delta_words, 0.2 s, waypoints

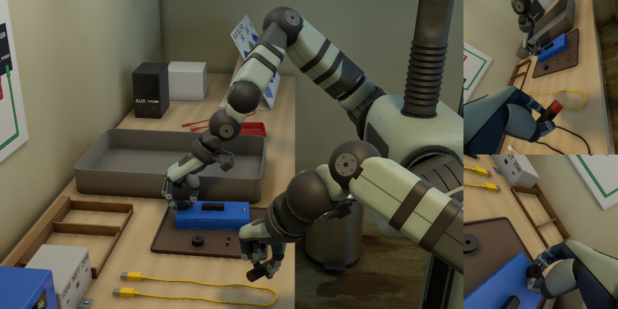R -103 582 1050, 1 100 0, -100 1 -9, 19, tips 12 23 104, 19 56 105, 5 55 105, -8 36 48. L 56 519 723, 0 100 0, 67 0 -74, 5, tips 13 -28 104, 13 -52 105, 5 -38 53, -8 -37 47. Base. Camera 630, 0 40 92, 100 -1 0

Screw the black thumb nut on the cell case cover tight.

R down 1 near 1 cw 26 close 16t503513496i499494498m500496499r500500500 L right 0 close 5t502484494i502514495m500500500r500500500 B500500500
